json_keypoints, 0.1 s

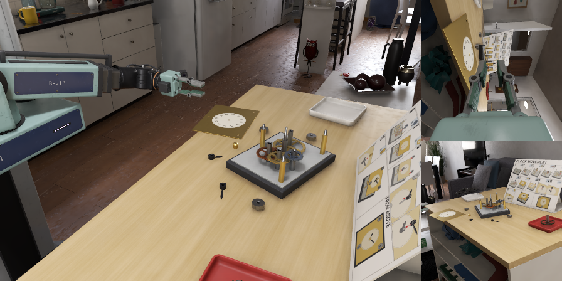R 435 450 76, 100 1 0, 0 0 100, 20. Base. Camera 996 -444 489, -44 75 -50, 87 50 -1
{"arm": {"points": [315.4, 448.9, 75.4, 435.4, 449.6, 55.6, 435.3, 449.7, 95.5]}, "base": [0.0, 0.0, 0.000]}

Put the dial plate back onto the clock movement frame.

{"arm": {"points": [315.4, 448.0, 68.5, 435.4, 448.6, 48.6, 435.4, 448.6, 88.5]}, "base": [0.0, -0.2, 0.000]}
